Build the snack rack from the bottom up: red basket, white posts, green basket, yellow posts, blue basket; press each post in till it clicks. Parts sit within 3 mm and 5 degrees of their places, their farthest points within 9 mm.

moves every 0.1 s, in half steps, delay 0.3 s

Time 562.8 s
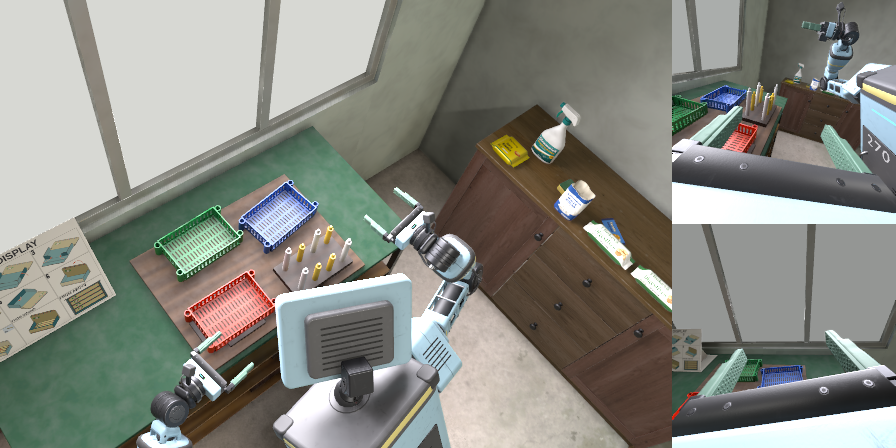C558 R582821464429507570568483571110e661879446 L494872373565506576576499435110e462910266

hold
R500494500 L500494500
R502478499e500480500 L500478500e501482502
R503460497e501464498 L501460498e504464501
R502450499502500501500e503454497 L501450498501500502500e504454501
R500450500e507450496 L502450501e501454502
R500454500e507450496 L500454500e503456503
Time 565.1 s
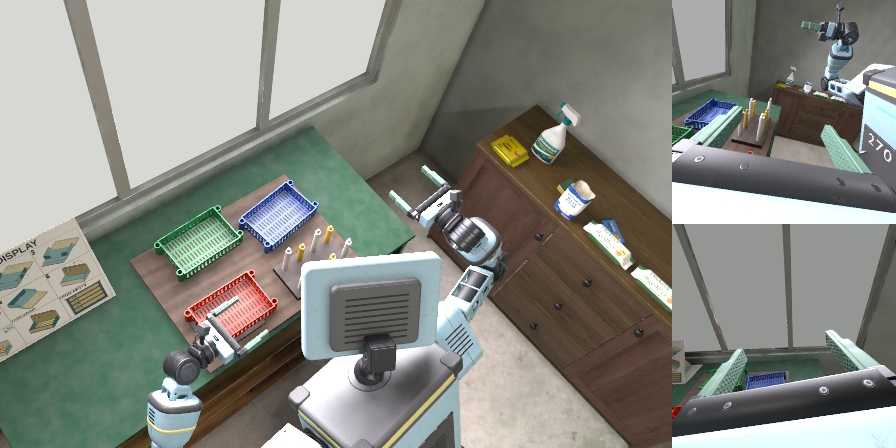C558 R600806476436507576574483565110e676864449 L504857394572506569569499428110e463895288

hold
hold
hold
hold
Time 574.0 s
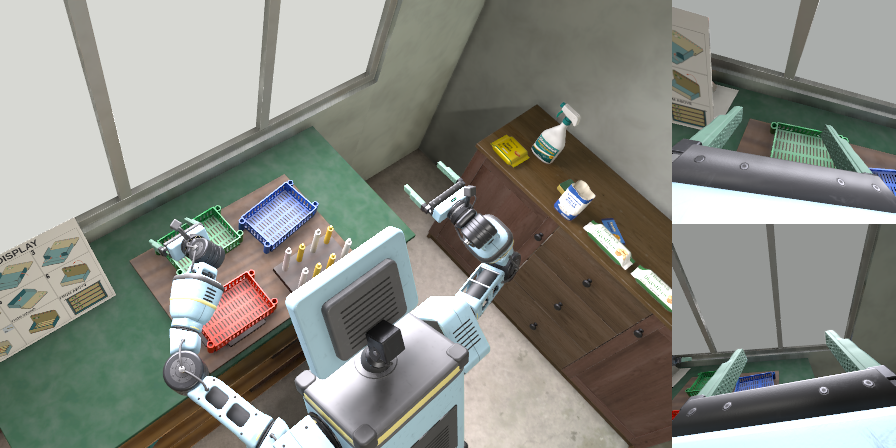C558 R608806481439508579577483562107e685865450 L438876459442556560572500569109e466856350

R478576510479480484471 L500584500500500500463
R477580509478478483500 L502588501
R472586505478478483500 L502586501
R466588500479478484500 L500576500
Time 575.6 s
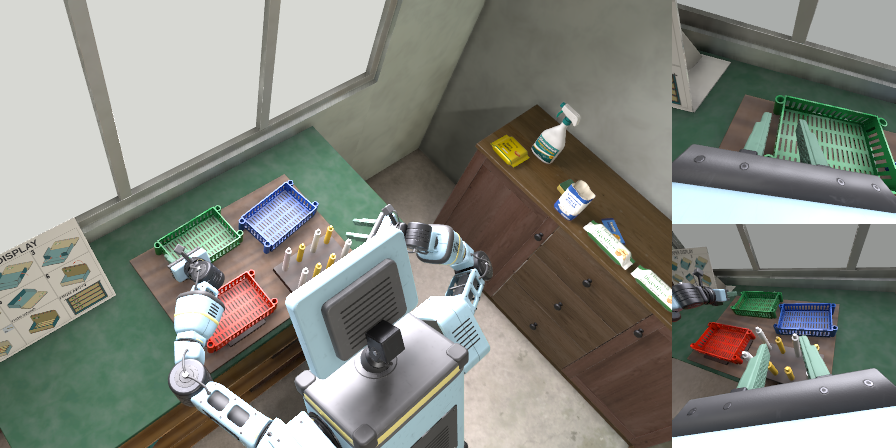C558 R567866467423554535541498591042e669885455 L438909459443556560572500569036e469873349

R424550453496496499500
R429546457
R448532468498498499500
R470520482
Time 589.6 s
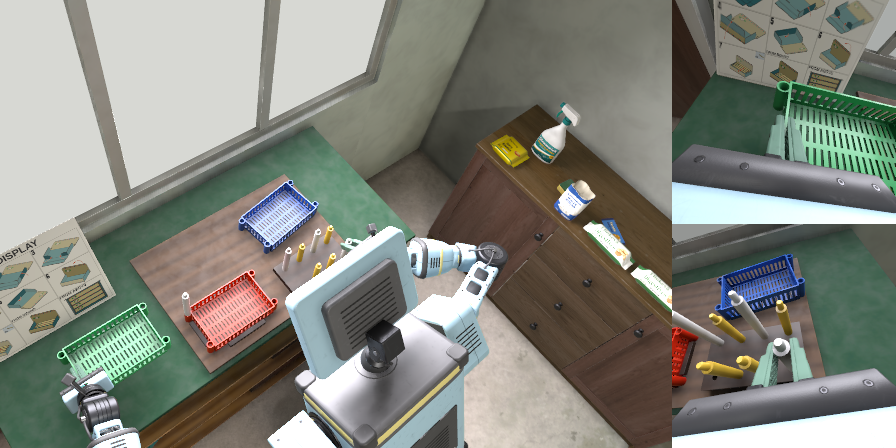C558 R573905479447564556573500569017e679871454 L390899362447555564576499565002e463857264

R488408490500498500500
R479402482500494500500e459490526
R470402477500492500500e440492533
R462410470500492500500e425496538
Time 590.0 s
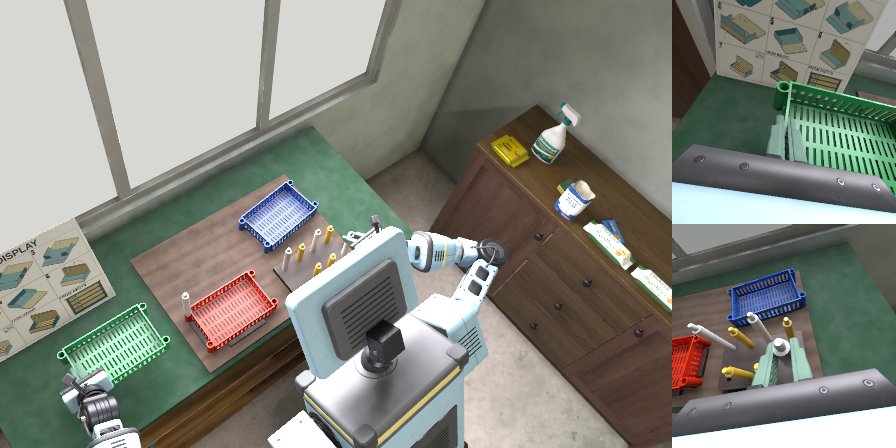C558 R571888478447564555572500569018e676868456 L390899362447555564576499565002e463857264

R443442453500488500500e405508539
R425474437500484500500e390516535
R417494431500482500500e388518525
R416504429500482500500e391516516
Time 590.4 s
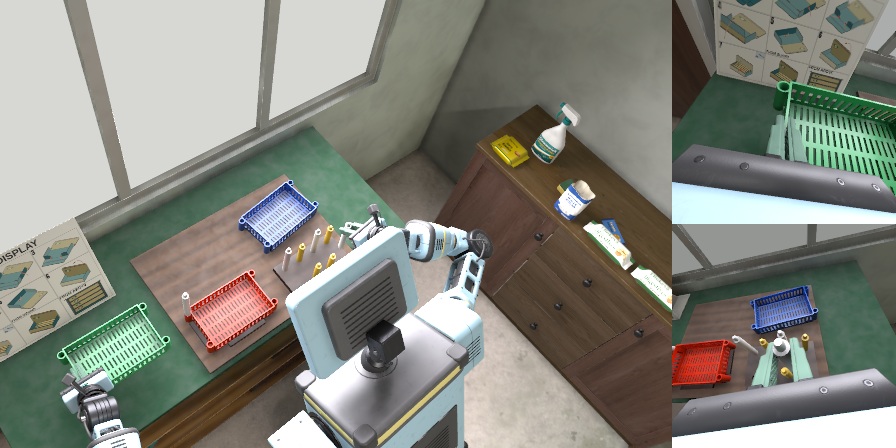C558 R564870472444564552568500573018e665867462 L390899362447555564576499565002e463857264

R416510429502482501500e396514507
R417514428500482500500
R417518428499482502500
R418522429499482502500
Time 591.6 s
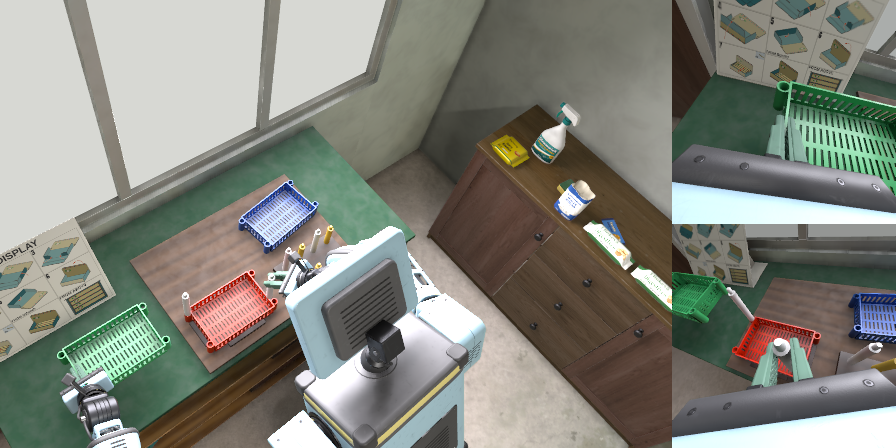C558 R509879426428565526533499594018e600877461 L390899362447555564576499565002e463857264

R418522429499482502500e439504455
R420524431499482502500
R423522433499482502500
R429520438499484502500
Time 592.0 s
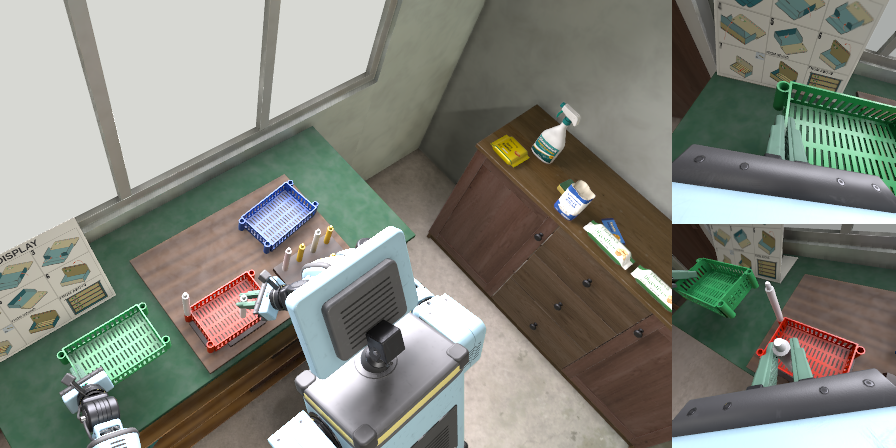C558 R491884410426565515520500598018e585878452 L390899362447555564576499565002e463857264

R447516454500488500500
R468508472
R486504488499496502500
R495502496
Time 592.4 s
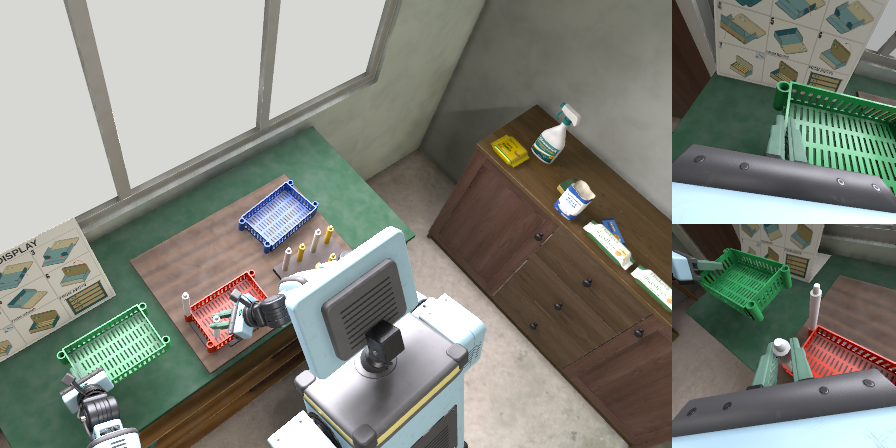C558 R474889396424565506507500600018e573878441 L390899362447555564576499565002e463858264

R499502502500500500500
hold
hold
hold
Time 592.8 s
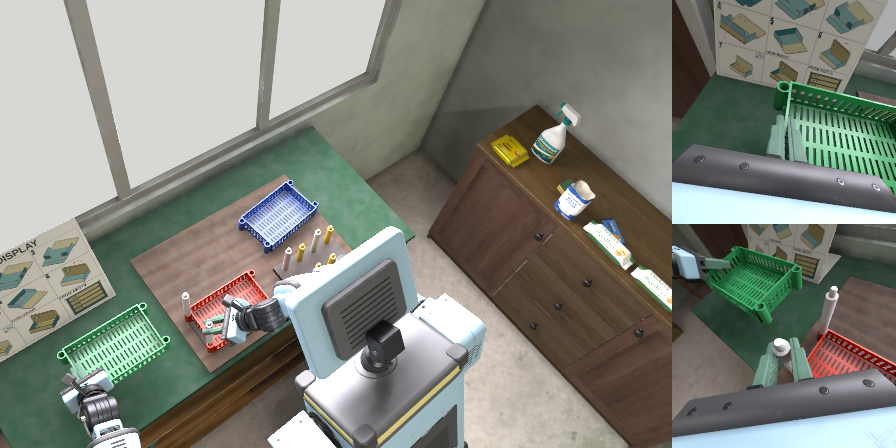C558 R471890393424565504505500600018e570878438 L390899362447555564576499565002e463858264

R502508501
R503518500502502501500
R501522498
R500522500
R499522502
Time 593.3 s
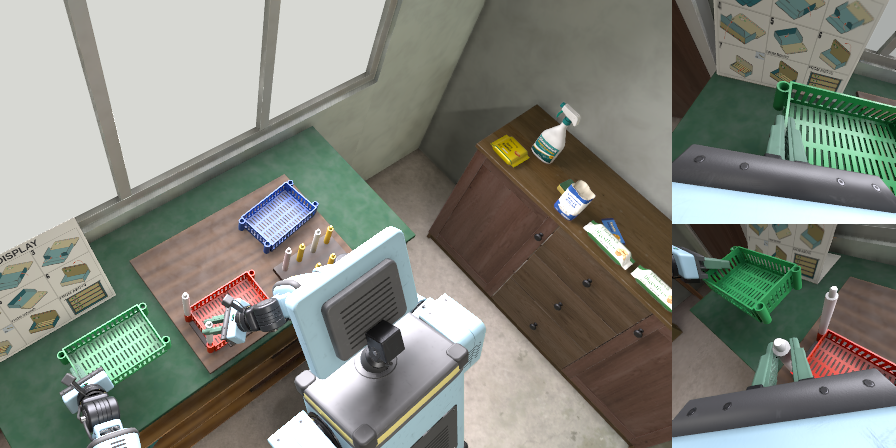C558 R471891393424565504505500600018e570879437 L390899362447555564576499565002e463858264

R499524502
R500528500
R498530499
R497532500
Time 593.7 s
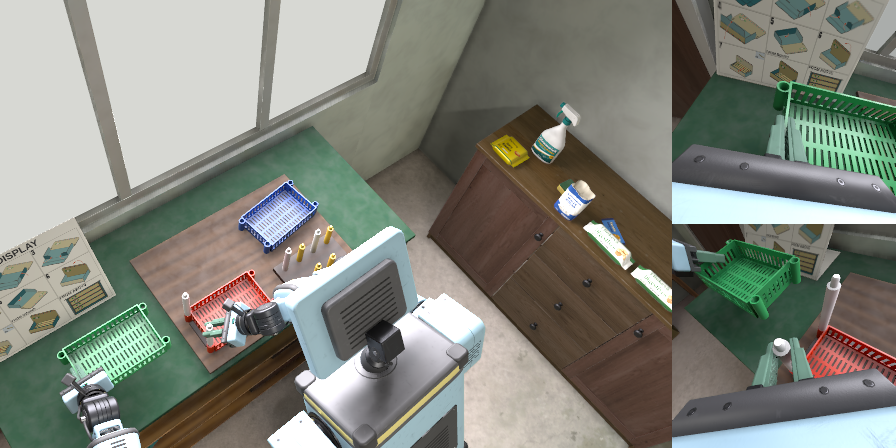C558 R471896393424564505506499600018e571882437 L390899362447555564576499565002e463858264

R497542500
R496544502
hold
hold
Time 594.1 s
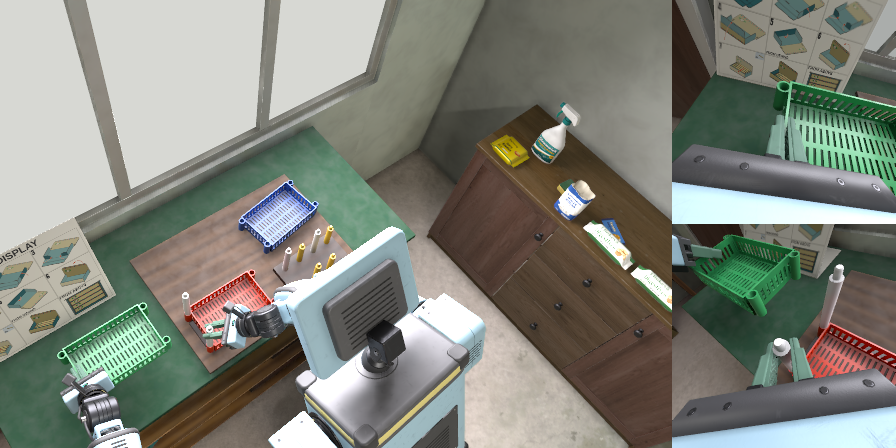C558 R471898393423563505506499600018e572883437 L391899362446555564576499565002e463857264

hold
R497526503
R500512503
R502506501
R502502501500500494524
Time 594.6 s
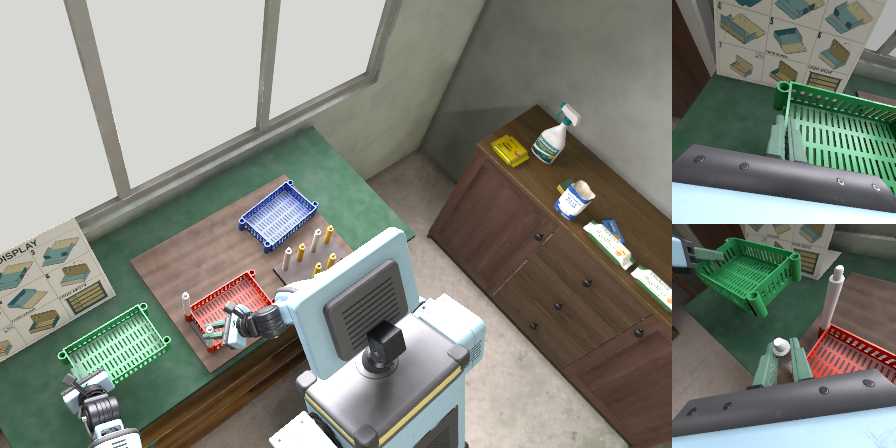C558 R471898393422562505505499600017e572884437 L391899362447555564576499565002e463858264

hold
R500498500501500498500
hold
hold
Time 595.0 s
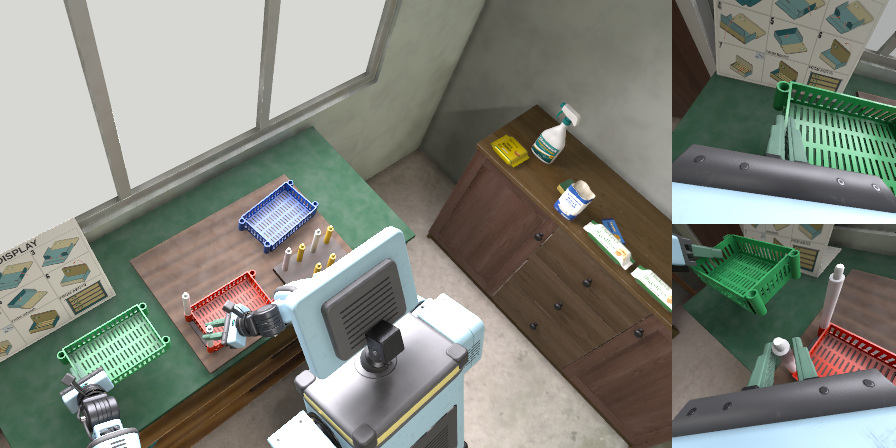C558 R471898393423564505506499600032e572884437 L390899362447555564576499565002e463858264

hold
R500484500
R500466500
R502442501
R506426508500502500500e491454511
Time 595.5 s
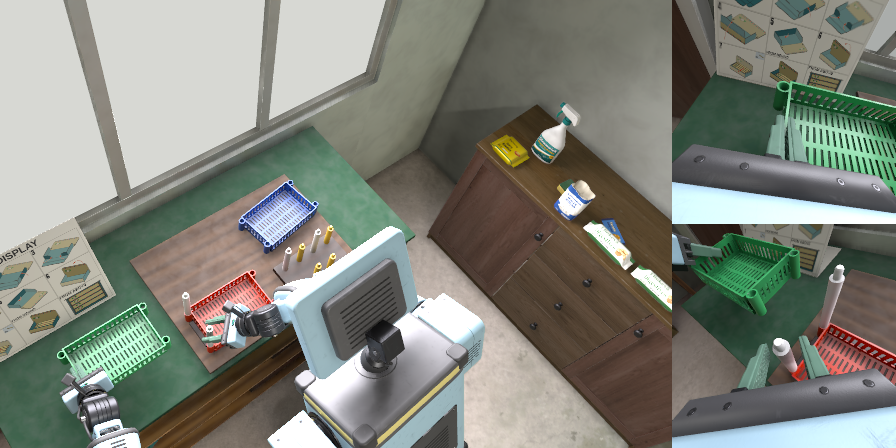C558 R471898393424564505506499600041e572883437 L390899362447555564576499565002e463858264

R524432534500506500500
R544454562500510503500
R555480580500512503500
R562498588500512503500
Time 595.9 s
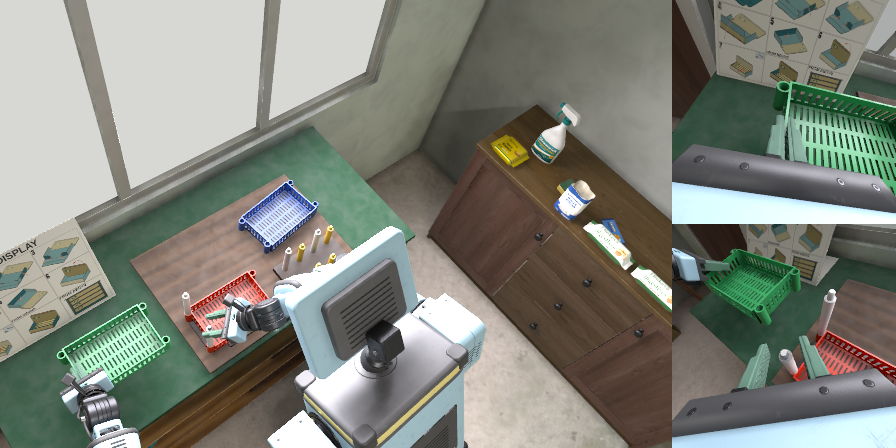C558 R472886394424564505506499600041e570876438 L390899362447555564576499565002e463858264

R563510589500512503500
R563514589500514503500
R563516589502514501500
R563516589502514501500
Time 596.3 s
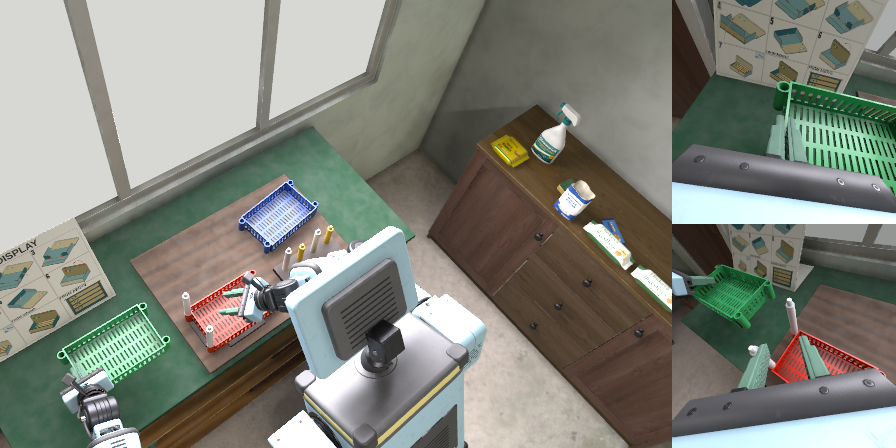C558 R483880410423563512514499599041e580876449 L390899362447555564576499565002e463858264

R563516589500514503500e588508536
R563516589500514503500
R563514589500514503500
R563516589500514503500
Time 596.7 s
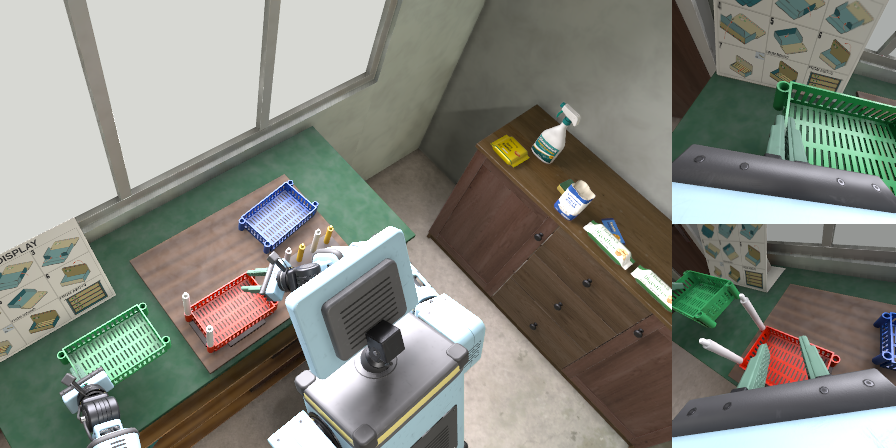C558 R498883430423561520525499597041e598880459 L390899362447555564576499565002e463858264

R563516589502514501500
R561518585502512501500e590496509
R549530569500510503500
R535546549500508503500
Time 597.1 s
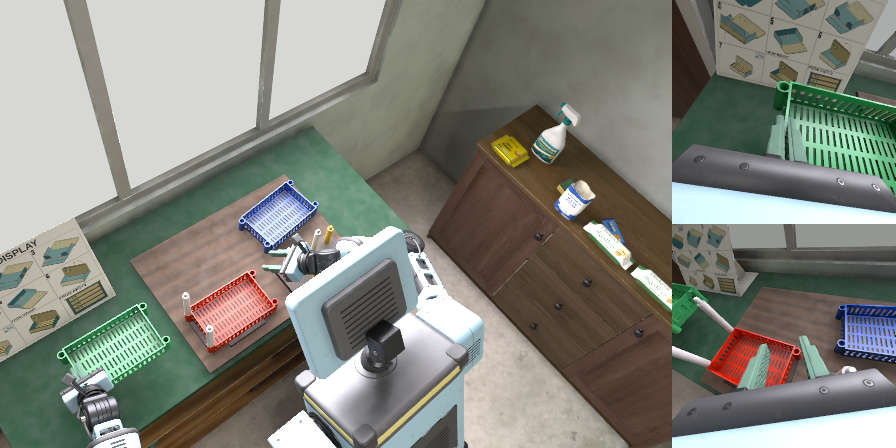C558 R512887450424559528535500594041e619882464 L390899362447555564576499565002e463858264

R517560526
R506560511
R502552501
R500538500
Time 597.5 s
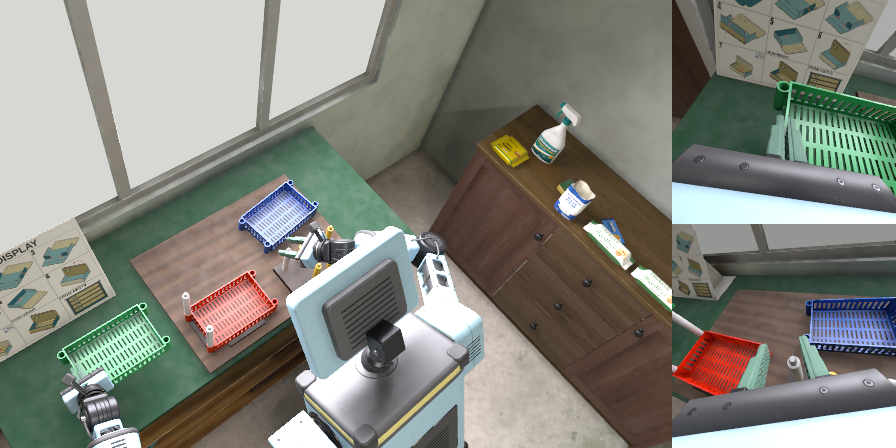C558 R523895466426558535542500591041e637885464 L390899362447555564576499565002e463857264

R498522499
R500508500
R500502500
hold
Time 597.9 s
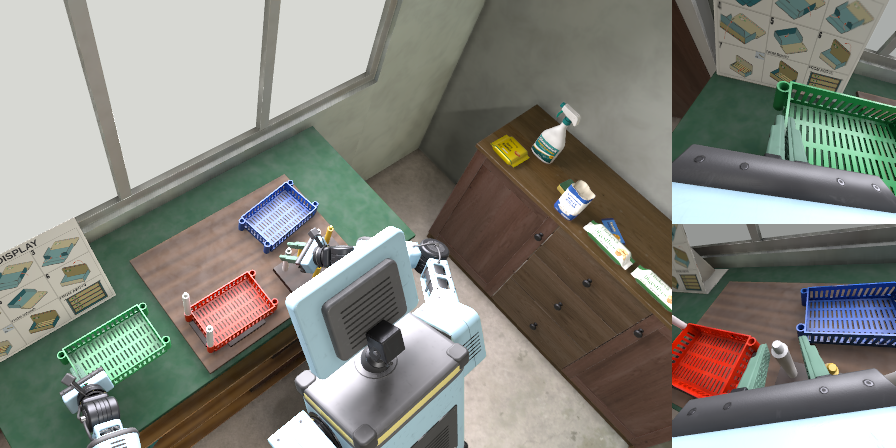C558 R524905466426558535542500591041e638888462 L390899362447555564576499565002e463857264

hold
R500498497500500500490
R500496494500500500460
R500496497500500500463
hold
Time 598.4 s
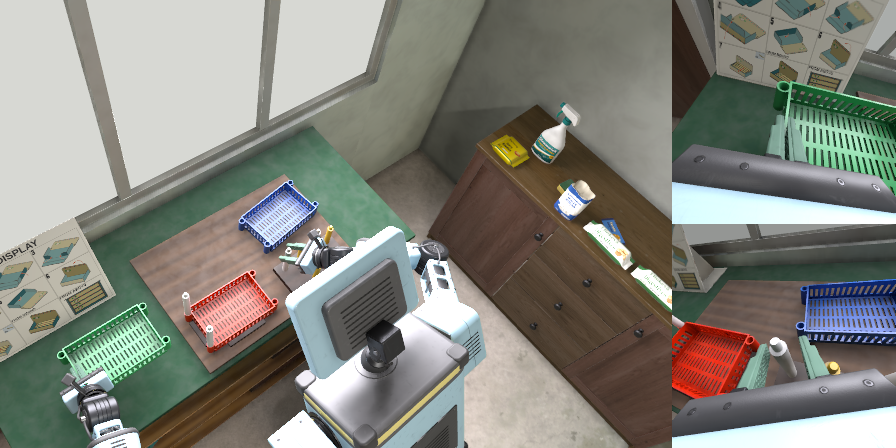C558 R524906466426558535542500591041e639889462 L390899362447555564576499565002e463857264

R500500500
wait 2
R500486500e498488506
R498468499e491480511
R490448496e477476512
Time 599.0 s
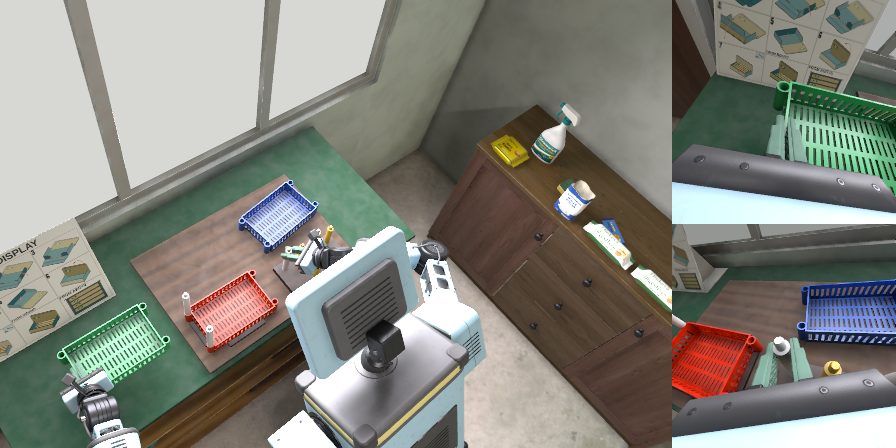C558 R524905466426558535542500591018e638889462 L390899362447555564576499565002e463857264

R474436491500502500500e455478512
R443448480500504500500e422486504
R416474472500504500500e397498493
R407484470500506500500e391500485
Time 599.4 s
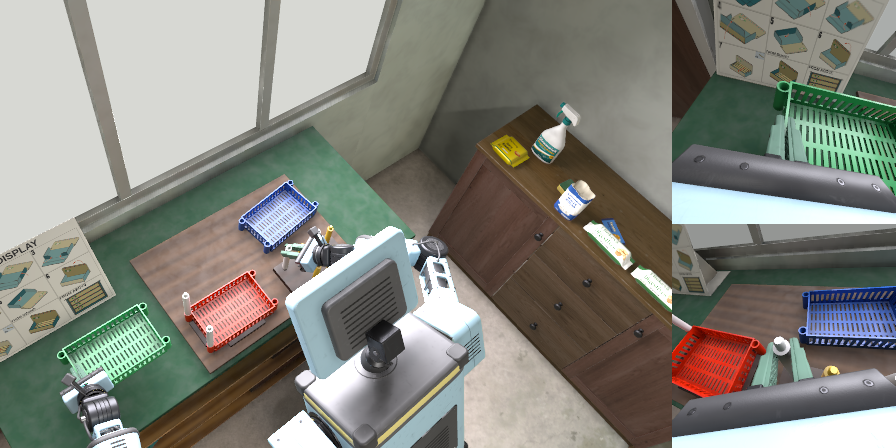C558 R523899465426558535542500591018e636886464 L390899362447555564576499565002e463858264

R414488471
R437492478502504501500
R464496487
R484498494
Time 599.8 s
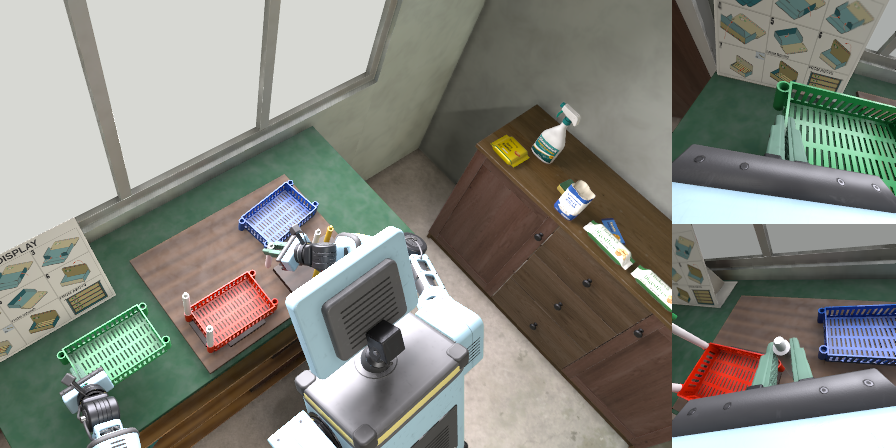C558 R507891460427558537545500589017e616884463 L390899362447555564576499565002e463857264

R494498498
hold
hold
hold
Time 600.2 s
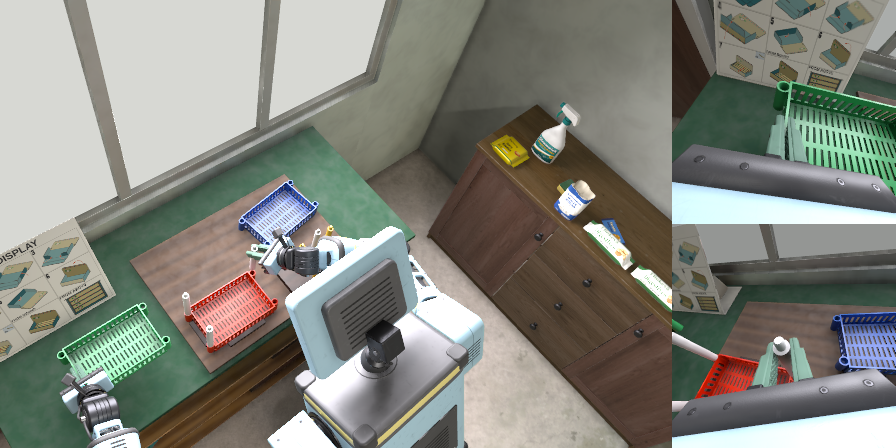C558 R497890456428557539547499588017e605884460 L390899362447555564576499565002e463857264

R501510498
R501520496
R501524496500502500500
R501522498
R500524500
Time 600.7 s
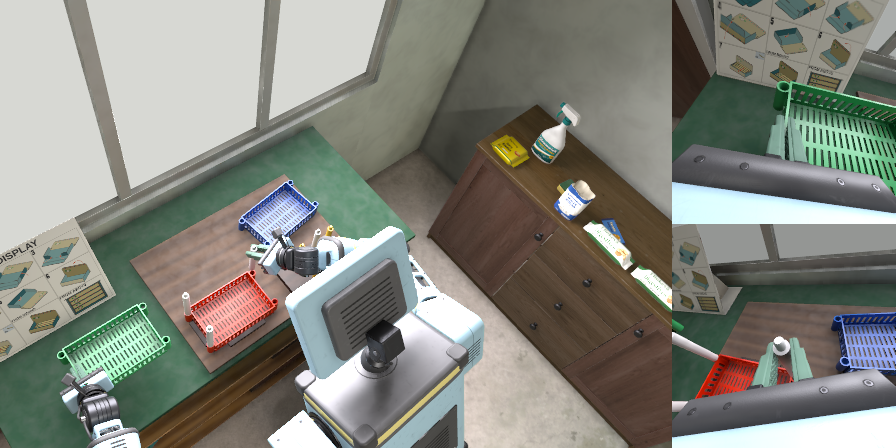C558 R497890456428557539547499588017e605884460 L390899362447555564576499565002e463857264

R500524500
R499528502
R499530502
R499536502
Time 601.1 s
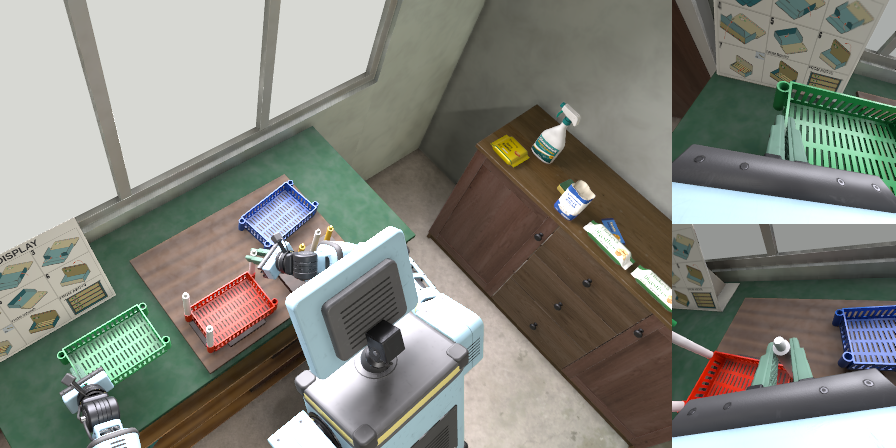C558 R497896456428557539548499588017e606887459 L390899362447555564576499565002e463857264

R497544503
R497546503
hold
R499548502
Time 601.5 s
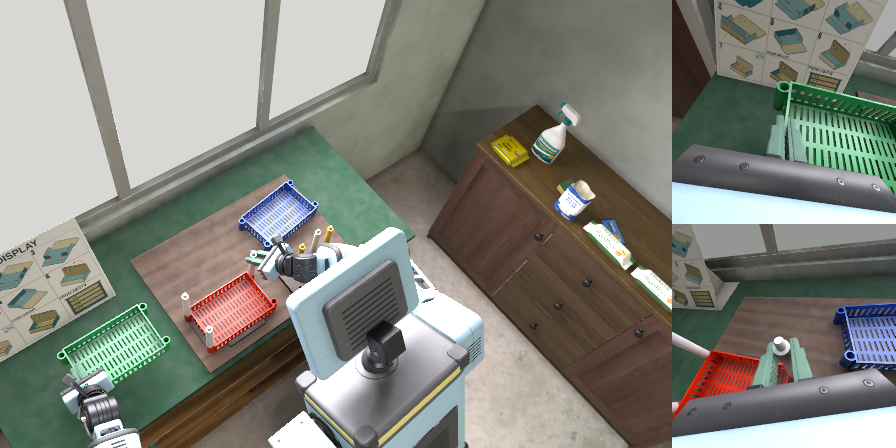C558 R497898456428556540548499588017e606889458 L390899361447555564576499565002e463857264

hold
R499544502
R499528502
R502512501e500492506
R503506500
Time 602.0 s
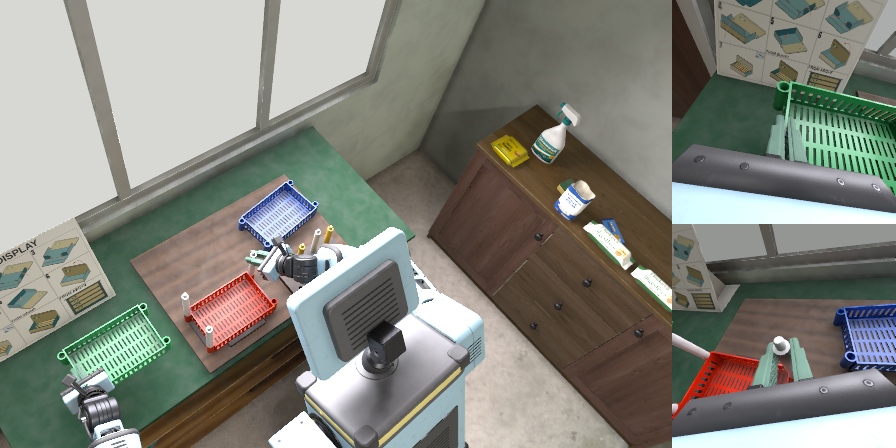C558 R497898456427555540548499588017e607889458 L391899361447555564576499565002e463857264

R503502500498500496524
hold
hold
R500498500
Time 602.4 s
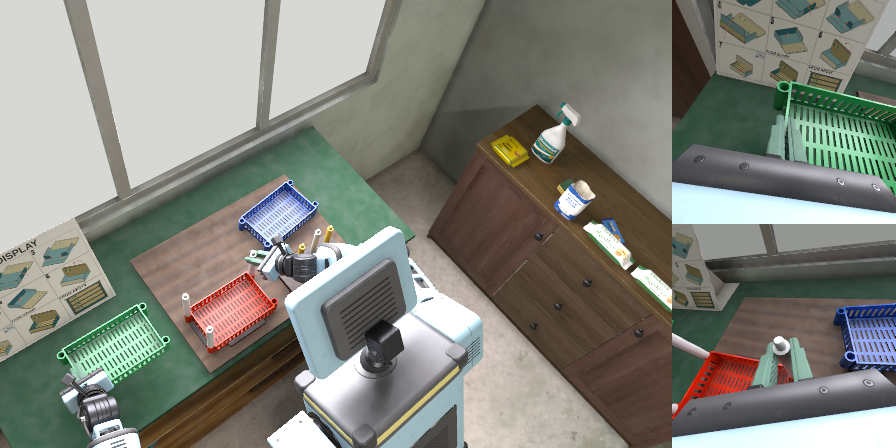C558 R497898456427556540548499588017e606888459 L390899362447555564576499565002e463858264

hold
hold
hold
R500486500
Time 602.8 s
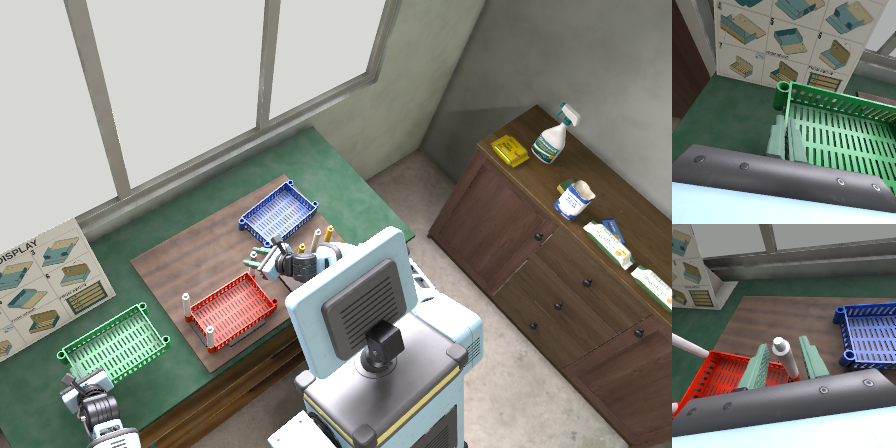C558 R497898456428557540548499588041e606888459 L390899362447555564576499565002e463858264

R500470500
R503446500
R507430504
R530434518500502500500
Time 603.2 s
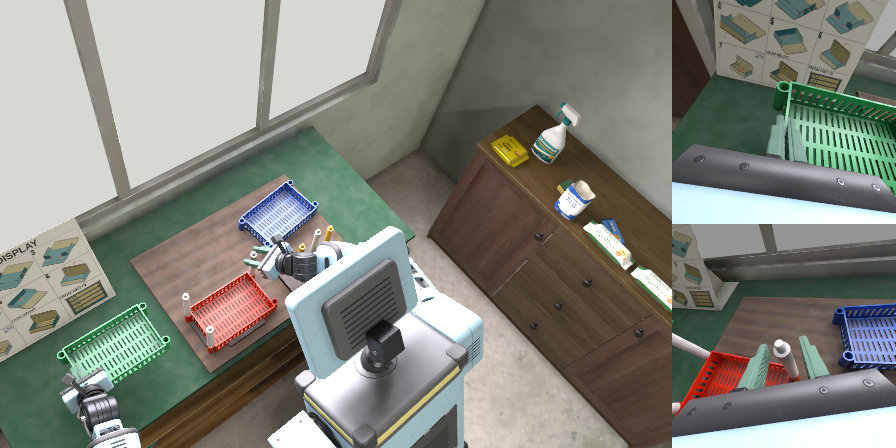C558 R497894456428557540548499588041e605886459 L390899362447555564576499565002e463858264

R556452533498506499500
R577476546498508499500
R586498551498508499500e585494521
R589516553498508499500e595498516
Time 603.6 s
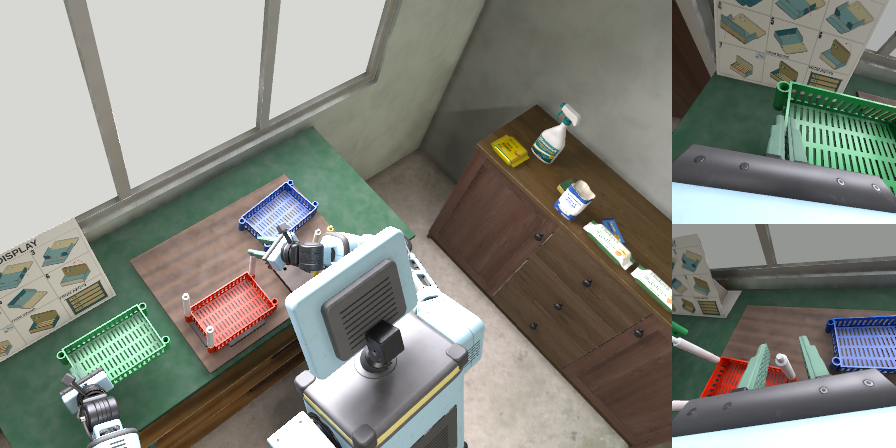C558 R501882458429558540549499587041e606881462 L390899362447555564576499565002e463858264

R589520553500510500500e598502509
R587524552498510499500e597502502
R587522552498508499500e598496497
R586526551500508497500e597492492
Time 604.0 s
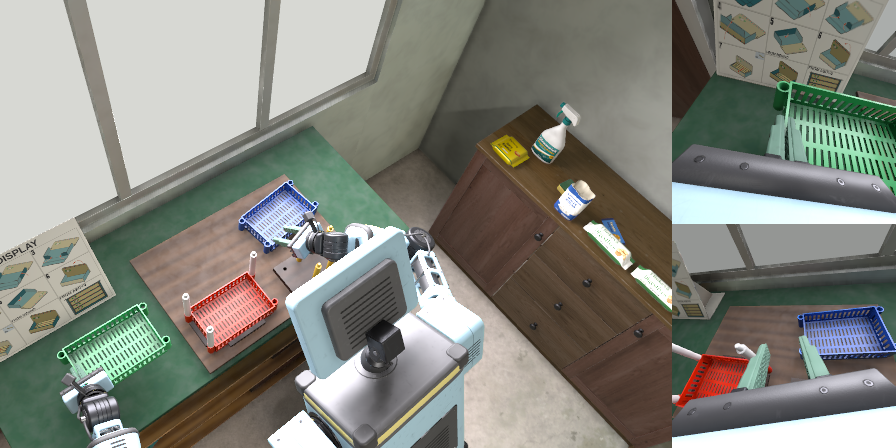C558 R523883471432558545555500583041e629879466 L390899362447555564576499565002e463858264

R582530549500508497500e591490486
R561538537500506500500e573496483
R537552521498504499500e550508485
R518558510e527514487
